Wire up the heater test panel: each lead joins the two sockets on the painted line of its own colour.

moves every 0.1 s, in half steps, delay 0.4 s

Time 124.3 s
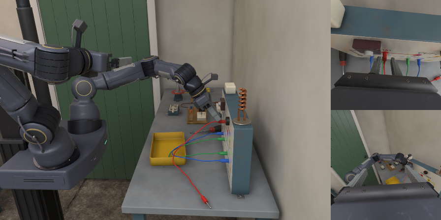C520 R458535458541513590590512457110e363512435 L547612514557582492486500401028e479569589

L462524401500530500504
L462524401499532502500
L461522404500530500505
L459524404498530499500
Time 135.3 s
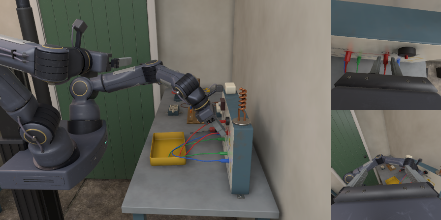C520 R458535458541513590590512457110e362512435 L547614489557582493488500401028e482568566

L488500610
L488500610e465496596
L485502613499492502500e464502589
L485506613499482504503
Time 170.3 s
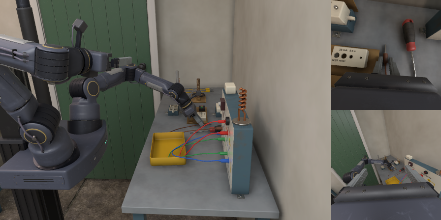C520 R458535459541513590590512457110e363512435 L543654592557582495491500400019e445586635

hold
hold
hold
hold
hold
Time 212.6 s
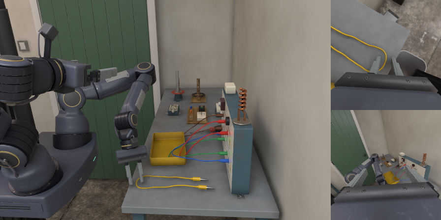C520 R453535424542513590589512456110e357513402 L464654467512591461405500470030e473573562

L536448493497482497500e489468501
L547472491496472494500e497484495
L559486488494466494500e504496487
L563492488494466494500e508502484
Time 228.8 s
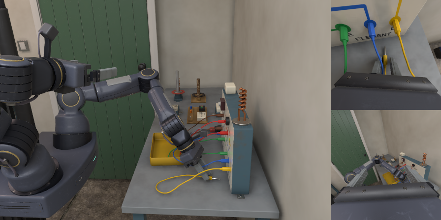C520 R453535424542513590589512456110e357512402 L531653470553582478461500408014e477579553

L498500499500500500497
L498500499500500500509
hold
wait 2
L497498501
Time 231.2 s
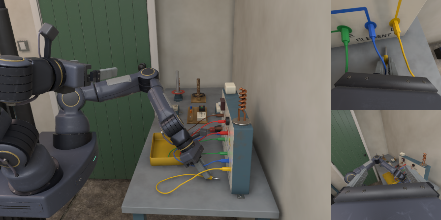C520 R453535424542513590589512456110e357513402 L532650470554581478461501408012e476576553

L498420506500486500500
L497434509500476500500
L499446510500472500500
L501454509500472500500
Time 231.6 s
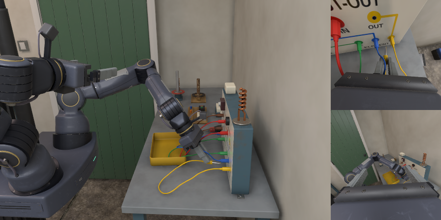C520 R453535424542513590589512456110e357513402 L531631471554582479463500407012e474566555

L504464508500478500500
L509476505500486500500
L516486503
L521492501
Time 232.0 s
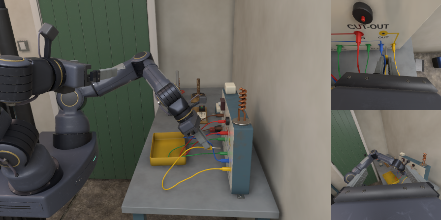C520 R453535424542513590589512456110e357512402 L532619472556582490482500402012e472558551

L515496499
hold
L499498502
hold
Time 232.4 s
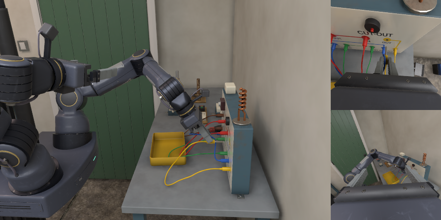C520 R453535424542513590589512456110e357512402 L535616473557582493488500401012e472557549

hold
L504498499
L513498498
L520498498
L520498498
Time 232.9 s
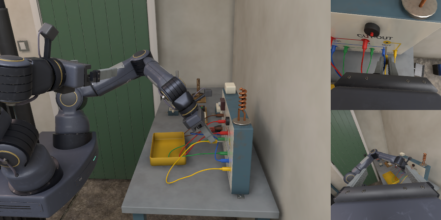C520 R453535424542513590589512456110e357512402 L536616473557582493488500401012e473557548

L513498498
L506498500499498497500
hold
hold
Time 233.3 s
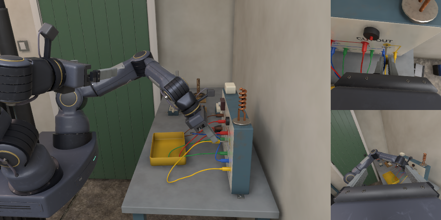C520 R453535424542513590589512456110e357512402 L539616472557582493488500401012e474558547

L510498501
L521498501501500498500
L524498498499500496500
L528498497
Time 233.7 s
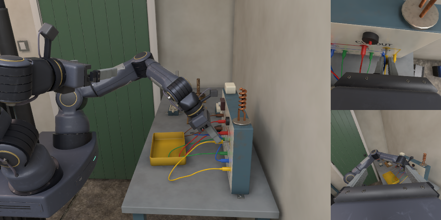C520 R453535424542513590589512456110e357512402 L541616472557582493489500401012e474559546

L530498498500500494500
L535498497
L530498498
hold
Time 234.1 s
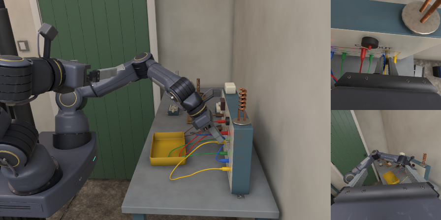C520 R453535424542513590589512456110e357512402 L544616472557582493488500401013e475560544

hold
hold
L506496500499500496500e500506506
L496496501498500499500
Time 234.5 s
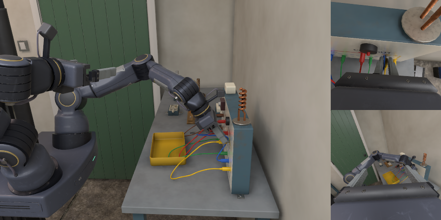C520 R452535424542513590589512456110e357512402 L547616471557582494488500401013e475561542

L494496500
L494496500
L494496500500500500500
hold
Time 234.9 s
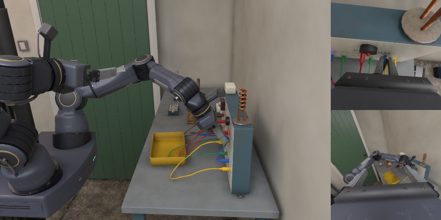C520 R453535424542513590589512456110e357512402 L547616471557582494489500401013e475562543

L494496500500500500515
hold
hold
hold
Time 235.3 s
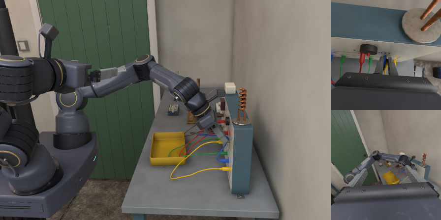C520 R453535424542513590589512456110e357512402 L547616471557582493489500401013e475561543

hold
hold
hold
hold
hold
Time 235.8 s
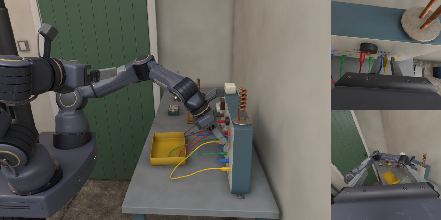C520 R453535424542513590589512456110e357512402 L546616471557582493489500401028e475561544

L493490502500500500514
L489480502
L482470504
L475468504
L475468504
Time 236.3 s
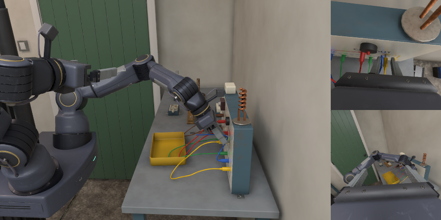C520 R453535424542513590589512456110e357512402 L546615471557582493489500401028e475561544

L480474504
L489484502
hold
hold
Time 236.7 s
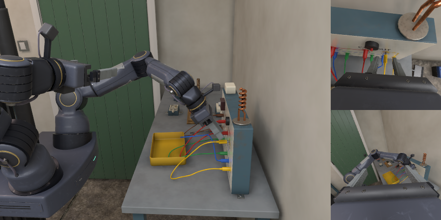C520 R453535424542513590589512456110e357512402 L542609472557582493489500401042e473556545

hold
L504512501500500500496
L508524501500500500490
L513532500
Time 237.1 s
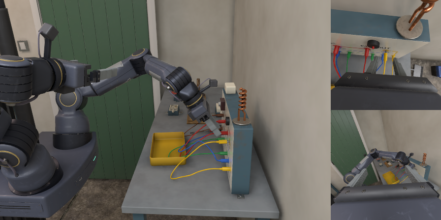C520 R453535424542513590589512456110e357512402 L540607472557582493489500401042e472555546

L515534501500500500486
L513530500
L508524501
L503512499
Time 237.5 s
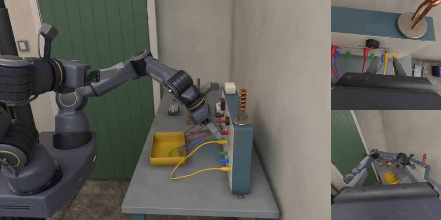C520 R453535424542513590589512456110e357512402 L542612472557582494489500401035e474558545

hold
hold
L499498502500500500472
hold
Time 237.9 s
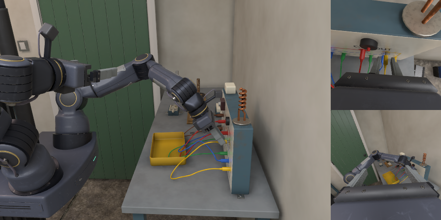C520 R453535424542513590589512456110e357512402 L545617471557582494489500401028e475561544

hold
L497498501
hold
hold
hold
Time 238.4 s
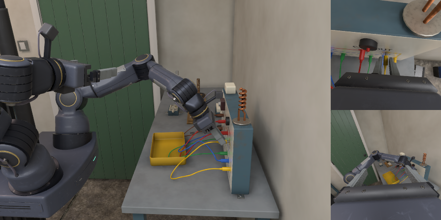C520 R453535424542513590589512456110e357512402 L545617471557582494489500401013e475561544

hold
hold
hold
L496496501
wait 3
L506496500499500497500
L517498499497500495500
L526498498498502493500
L535498497499502491500
L532498498
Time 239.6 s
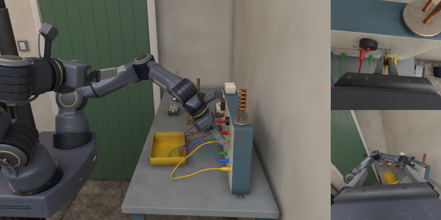C520 R453535424542513590589512456110e357512402 L545617471557582494489500401013e475561544

hold
L515498499
hold
L513498498
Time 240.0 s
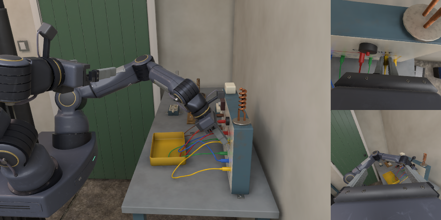C520 R452535424542513590589512456110e357512402 L547617471558581493488500401013e475562543

L504498499499500497500
L494496500499500502500
L491496501
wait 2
L494496500500500500515
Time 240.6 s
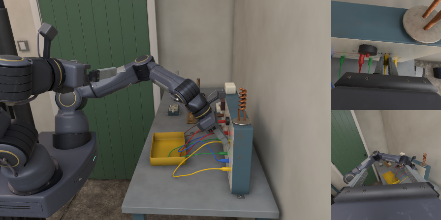C520 R453535424542513590589512456110e357512402 L548617471557582493488500401013e475561543

hold
hold
hold
hold
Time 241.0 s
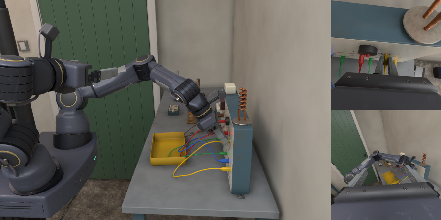C520 R453535424542513590589512456110e357513402 L548617471557582493488500401013e475561543

L497498503
hold
hold
hold
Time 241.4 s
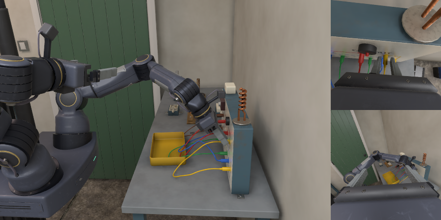C520 R452535424542513590589512456110e357512402 L547617471557582493488500401028e475561543

hold
L484480503e497496508
L470462509500500500503
L452448524
L439446543500500500510
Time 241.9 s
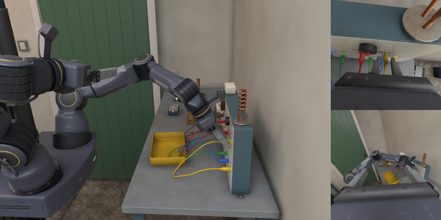C520 R453535424542513590589512456110e357512402 L547617471557582493488500401028e475561543

L436458565
L434474581500500500505
L438484584e446470583
L442486578e447476575
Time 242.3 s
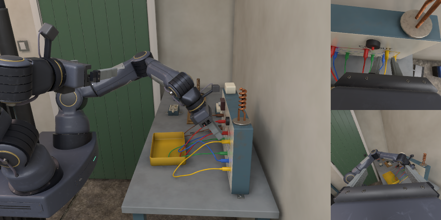C520 R453535424542513590589512456110e357512402 L539609475557582493488500401037e471554551

L454488560499500502500
L469492540
L482496521
L492498506500500500503
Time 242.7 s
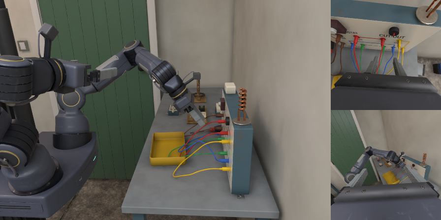C520 R453535424542513590589512456110e357512402 L526603491558581493488500401043e459546568

hold
hold
hold
hold
